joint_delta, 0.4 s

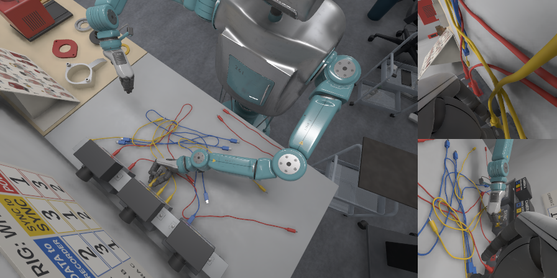R joints 131 85 -114 116 110 -54 -53, 483 -333 178, 29 -9 -95, 29 96 0, 12, tips 15 28 124, 15 66 125, 6 44 74. L joints 86 14 -104 76 -8 -23 16, 676 -49 37, 91 -4 -41, 7 100 6, 0, tips 17 -36 124, 17 -56 126, 7 -46 63. Torso joints 194. Base. Camera 659 174 809, -31 -20 -93, -62 78 4

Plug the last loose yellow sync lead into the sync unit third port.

Rt500500500i500500500m500500500 L474509527515472483510504t499503500i499497500m500500500 B500500500
